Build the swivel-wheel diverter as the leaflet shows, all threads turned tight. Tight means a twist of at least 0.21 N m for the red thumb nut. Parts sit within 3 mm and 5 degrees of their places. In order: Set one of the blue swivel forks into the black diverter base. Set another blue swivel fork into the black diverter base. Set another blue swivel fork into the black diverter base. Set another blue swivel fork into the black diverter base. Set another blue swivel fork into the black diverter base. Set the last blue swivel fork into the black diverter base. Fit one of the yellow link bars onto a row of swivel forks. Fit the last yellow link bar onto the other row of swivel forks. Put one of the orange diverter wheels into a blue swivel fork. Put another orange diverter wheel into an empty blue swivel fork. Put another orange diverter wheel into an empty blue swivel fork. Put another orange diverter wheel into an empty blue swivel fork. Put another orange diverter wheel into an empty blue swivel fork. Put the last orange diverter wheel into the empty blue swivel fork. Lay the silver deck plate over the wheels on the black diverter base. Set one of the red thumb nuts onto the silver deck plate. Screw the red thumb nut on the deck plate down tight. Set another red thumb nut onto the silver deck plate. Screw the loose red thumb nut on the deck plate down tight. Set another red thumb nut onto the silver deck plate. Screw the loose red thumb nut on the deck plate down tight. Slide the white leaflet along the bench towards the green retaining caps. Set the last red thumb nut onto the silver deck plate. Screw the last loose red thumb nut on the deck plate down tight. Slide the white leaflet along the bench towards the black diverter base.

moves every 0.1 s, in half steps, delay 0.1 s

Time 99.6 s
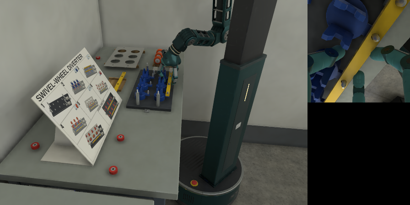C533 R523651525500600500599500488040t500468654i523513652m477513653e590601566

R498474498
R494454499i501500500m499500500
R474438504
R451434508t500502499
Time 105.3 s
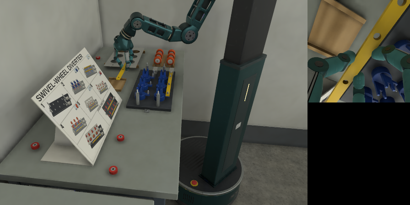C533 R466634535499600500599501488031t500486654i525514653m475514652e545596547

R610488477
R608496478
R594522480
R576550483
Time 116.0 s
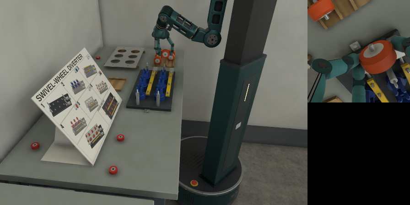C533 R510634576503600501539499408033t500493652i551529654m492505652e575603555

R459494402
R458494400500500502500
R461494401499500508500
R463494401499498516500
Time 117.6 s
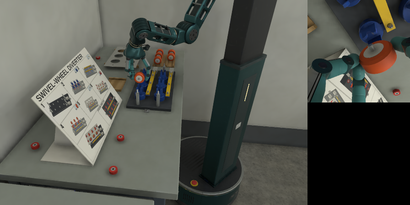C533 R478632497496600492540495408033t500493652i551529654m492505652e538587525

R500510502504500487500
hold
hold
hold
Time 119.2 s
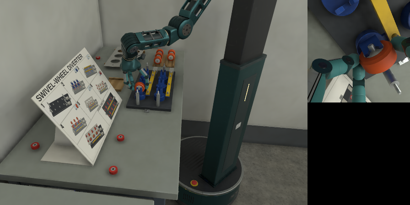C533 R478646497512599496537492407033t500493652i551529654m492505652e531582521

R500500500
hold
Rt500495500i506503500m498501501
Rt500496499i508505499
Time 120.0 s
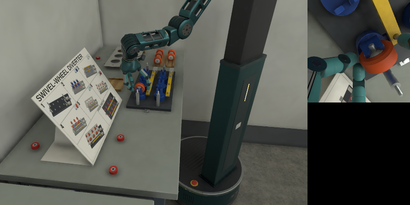C533 R478646497511599496537492407045t500488651i560535653m490506652e531581521

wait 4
R498498500
R496494501
R496478501
R498462502499500504500
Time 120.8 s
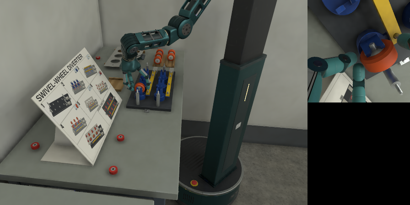C533 R477645497512599496537492407044t500488652i559534653m490506652e531581521

R504450511494500513500
R513448526492500524500
R526458556492500526500
R535474583498500523500
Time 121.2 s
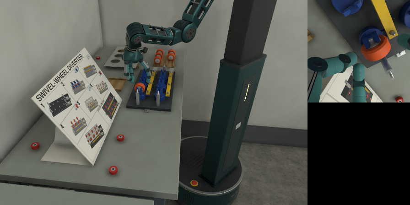C533 R478635500500600492538493408044t500488652i559534653m490506652e536587525

R539490599502500514500
R538498601507500507500
R535502599508500499500
R535502599509502492500
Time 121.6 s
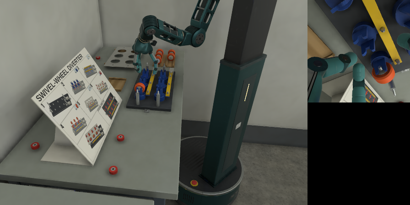C533 R486633521491599494538498408044t500488652i559534653m490506652e550597538

R535500599508502486500
R535500599506500485500
R535500599503500483500
R535500599501500484500
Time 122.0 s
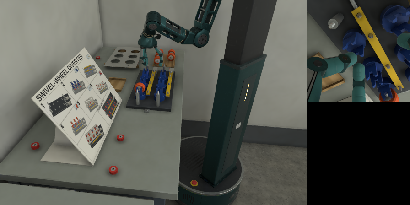C533 R494633542500600498538498407044t500488652i559534653m490506652e557600547

R537500599
R537500599
R537500599502498502500
R538500601505498503500
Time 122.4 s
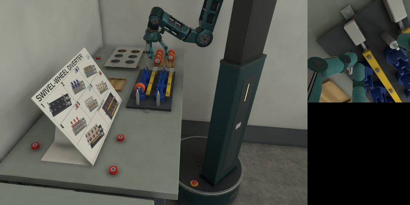C533 R502633563506600497538495407044t500488652i559534653m490506652e564602553

R538500601503500504500
R537500599503500504500
R537500599503500504500
R537500599
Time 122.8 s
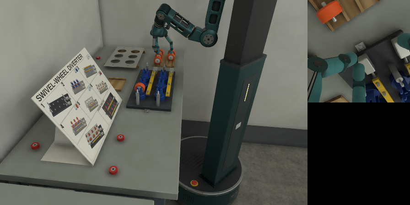C533 R510633584503600499538497408044t500488652i559534653m490506652e572603555

R537500599502500502500
R537502599503500504500
R535510598
R532520590502500502500
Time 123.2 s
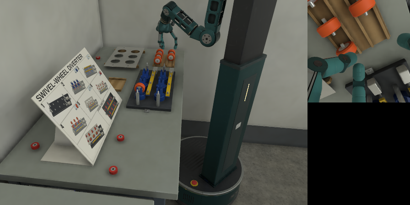C533 R518633605501600499538499408044t500488652i559534653m490506652e574603556

R523538563
R512548533502500502500
R504536510
hold
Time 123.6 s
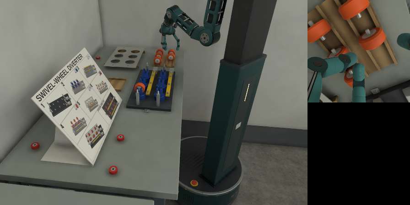C533 R522641617500600499539499408044t500488652i559534653m490506652e574603557

hold
hold
R500520500
R500540500
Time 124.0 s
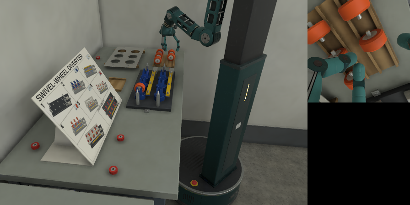C533 R522642617500600500538500408044t500488652i559534653m490506652e575603557

R502550500500498500500
R502546500
R504538499
R504526499
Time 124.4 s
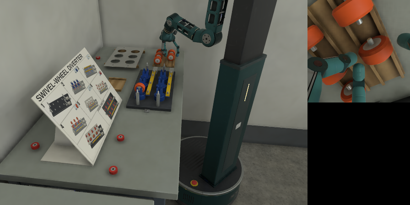C533 R522652617500600500539500408044t500488652i559534653m490506652e576603555

R502514500
hold
hold
hold
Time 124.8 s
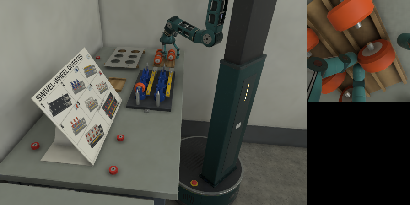C533 R522655617500600500539500408044t500488652i559534653m490506652e577603555

Rt500505499i492495501m504497499
R500500500
Rt500506499i492495501m504497499
Rt500506499i492495500m503498499
Ri492495500
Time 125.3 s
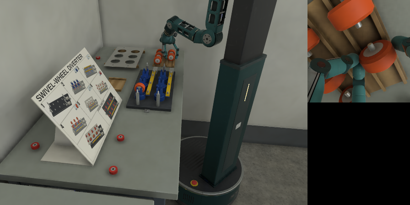C533 R522655617500600500539500408034t500492652i551530654m492504652e577603555

Rt500506499i492495500m502499499
Rt500506498
Rt500506497
Rt500504496
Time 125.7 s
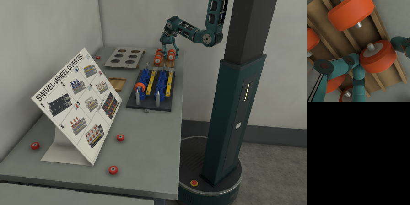C533 R522655617500600500539500408033t500493653i550529654m492505652e577603555

Rt500501498
hold
hold
R500478500
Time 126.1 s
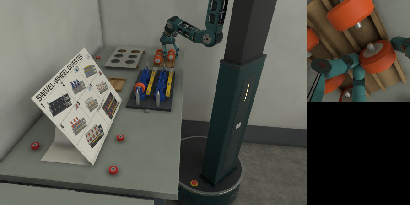C533 R522655617500600500539500408033t500492652i550529654m492504652e577603555

R497458496t500503498m504497498
R486446476500500498500t500504498m506496497
R473446450t500505498m505497498
R461458426499500496500m502499499
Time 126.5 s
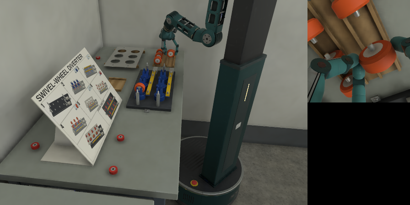C533 R521646613501600500539500408032t500492652i550529654m493504652e576603555

R454472410499500496500t500506498
R452480407499500496500
R449480405499500496500
R449480405497500494500
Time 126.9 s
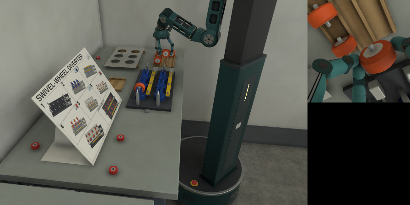C533 R511640595503600501539499408032t500493652i550529654m492504652e575603555

R451482405497500494500
R452482407497500494500
R450480407499500494500
R449480405
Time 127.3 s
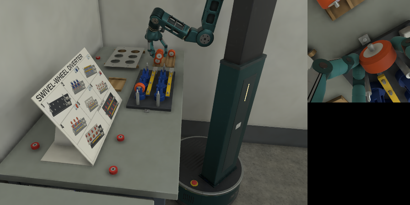C533 R501636575507600500539497408032t500493652i550529654m492504652e567602556

R451480405497500496500
R451480405497500496500
R452482407
R454488410498500502500
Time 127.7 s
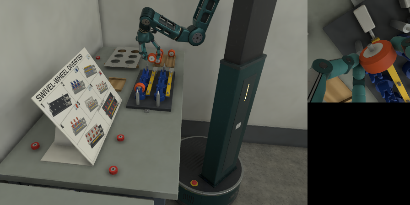C533 R490632555509600500539496408032t500493652i550529654m492504652e554599551

R460496422499500504500
R475512449498500498500
R488524480497500492500
R497520496499500492500
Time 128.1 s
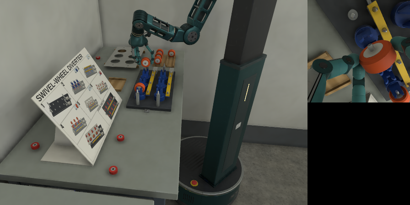C533 R484633541510599500539496408032t500493652i550529654m492504652e545596544

hold
R500500502
hold
R500500500
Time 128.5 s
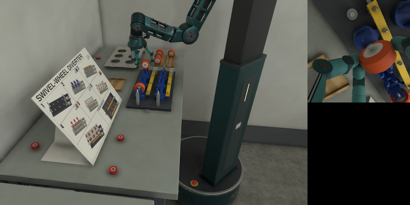C533 R483635541513599499539494408032t500493652i550529654m492504652e543595544

R501508504500506500500
R501516506502510502500
R501520506
R500522502500502500500
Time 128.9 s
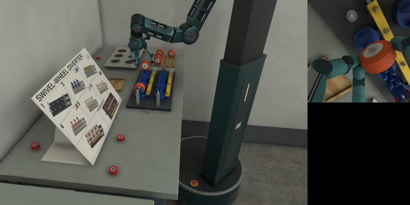C533 R483637542512599500535495406032t500493652i550529654m492504652e544595544

R500522500
R500522500
R500522500
R500522500
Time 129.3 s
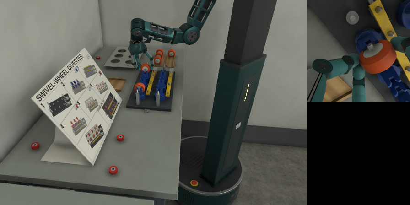C533 R483642542512599499534495406032t500493652i550529654m492504652e544596545

R500522500
R500522500
hold
R500504500
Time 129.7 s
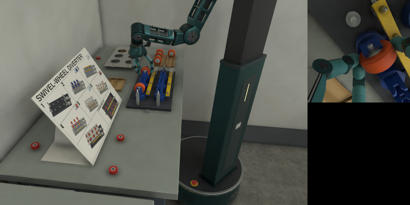C533 R483646542512599499534495406032t500493652i550529654m492504652e545596545

hold
hold
Rt500495500i506503500m497502500
Rt500496499i508505499
Rt500496499i508505499
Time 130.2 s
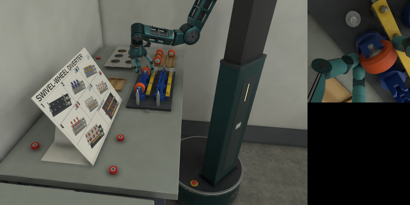C533 R483646542512599499534495406036t500491652i553531654m491505652e545596545

Rt500497500i507504499
Rt500499501i506504499
hold
Ri499500500
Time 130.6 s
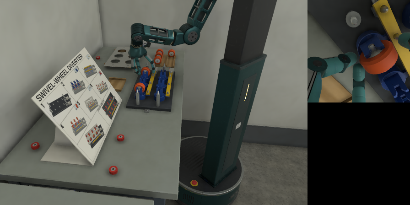C533 R483647542512599499534495406046t500488652i561535653m489506652e545596545

Ri498499500
Ri497498500
Ri498499500
Rt500499500
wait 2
R498498500
R496492501
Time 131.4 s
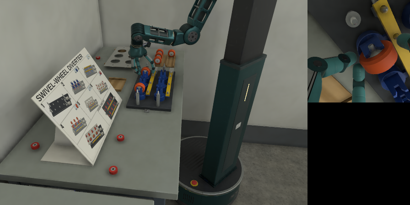C533 R483646542512599499534495406045t500488652i558534653m489506652e545596545

R496478501
R499462504
R510446521
R520442543500500502500
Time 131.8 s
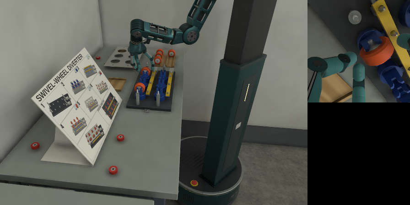C533 R483641543512599499534495406045t500487652i558534653m489506652e544596545

R532464570
R541492588500498502500
R545508596501498504500
R543510598501498504500
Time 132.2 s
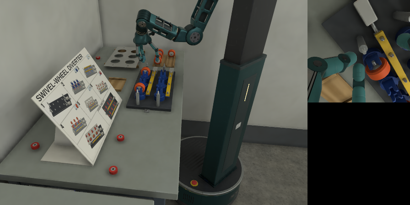C533 R490635558510599499535496406045t500487652i558534653m489506652e550598550

R543510596501498504500
R543510596
R545510596501498504500
R543510596501498506500
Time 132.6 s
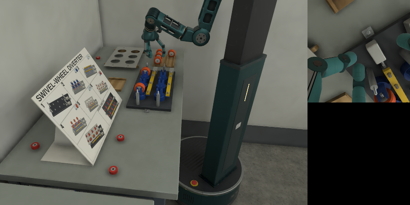C533 R499637578507600499536496407045t500487652i558534653m489506652e561601556

R545510596
R545510596503498504500
R543510596503498504500
R543510596503498504500
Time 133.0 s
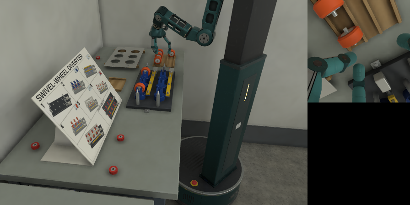C533 R508639599504600499538498407045t500487652i558534653m489506652e569602558

R543508596501500504500
R543510596501500504500
R541510595503498504500
R540508589
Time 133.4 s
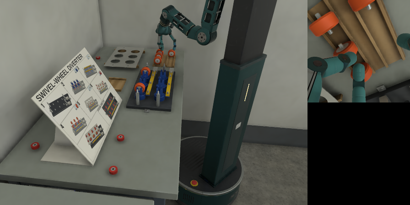C533 R517641619501600499538499408045t500487652i558534653m489506652e570602560

R533506572502500502500
R523504549
R510502525
hold
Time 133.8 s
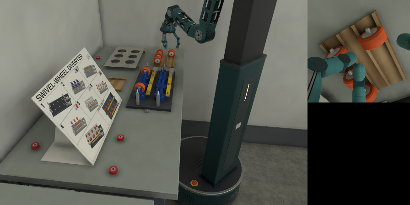C533 R523642633500600500539500408045t500487652i558534653m489506652e569602565

hold
R500500498
R500504500
R500520500
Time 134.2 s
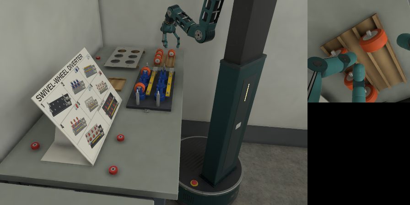C533 R523642633500600500539500408045t500487652i558534653m489506652e569602566

R502538500500498500500
R502548498
R502546500
R502536500
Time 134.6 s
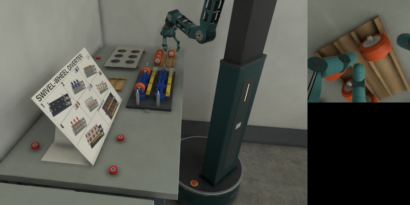C533 R524650633500600500540500408045t500487652i558534653m489506652e570602565

R504526499
R502514500
hold
R500500500
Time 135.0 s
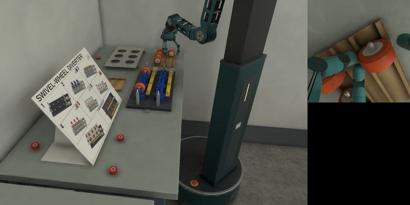C533 R524655633500600500540500408045t500487652i558534653m489506652e570602564

hold
Rt500506499i494496501m505497499
Ri492495501
Ri492495501
Rt500504499i492495500
Rt500505498i492495500
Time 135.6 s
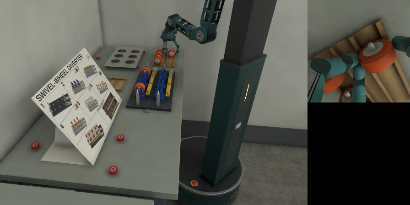C533 R524655633500600500540500408034t500492652i552530653m492504652e570602564

Rt500506498
Rt500506498
Rt500506498
Rt500506497
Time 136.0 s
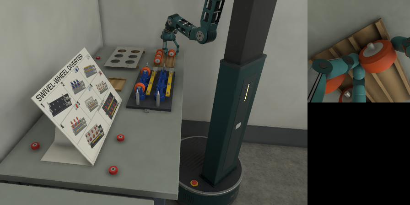C533 R524655633500600500540500408033t500493652i551529653m492505653e570602564

hold
hold
R500478500
R500454498500502500500
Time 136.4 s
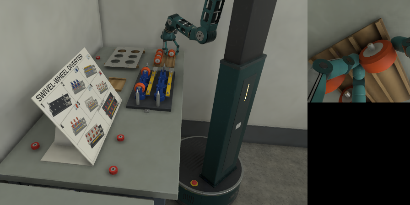C533 R524655633500600500540500408033t500494652i551529653m492505653e570602564

R495426493500516500500
R489410482500532500500
R475412460500542500500
R461428438498548500500
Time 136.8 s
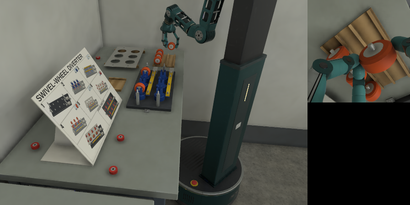C533 R523639630500600501525501403033t500494652i551529653m492505653e569602565

R448454420498554500500
R442476410503558504500
R449492413513554514500
R460498422525548528500
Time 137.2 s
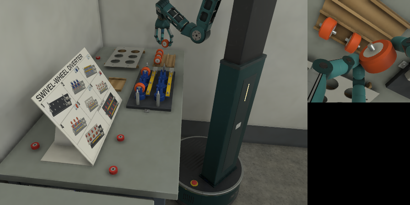C533 R512630613497600503487503401033t500494652i551529653m492505653e563601564

R471500426528544536500
R473500427525542540500
R476500431520540545500
R477500435513538551500
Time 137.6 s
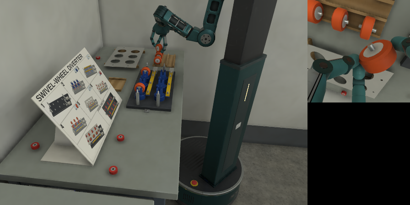C533 R505630598476593527454513412033t500494652i551529653m492505653e570602556

R479502437506534556500
R483502438500530557500
R487500437490528559500
R487500437482524558500
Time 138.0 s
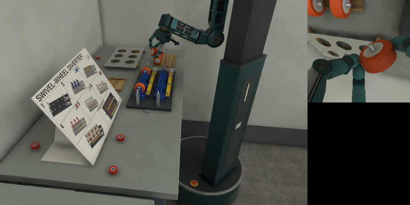C533 R500630585450577539433494426033t500494652i551529653m492505653e579603555

R489500437471522554500
R489500437461518547500
R491500437450518537500
R493500436444516526500
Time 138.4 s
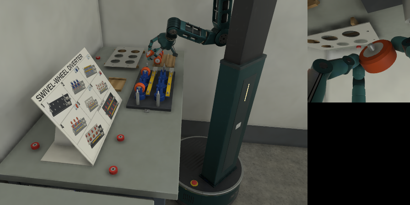C533 R497630571430563533432453443033t500494652i551529653m492505653e587602557

R496498440441512524500
R497498446440506527500
R499498449439502525500
R502500451436502517500
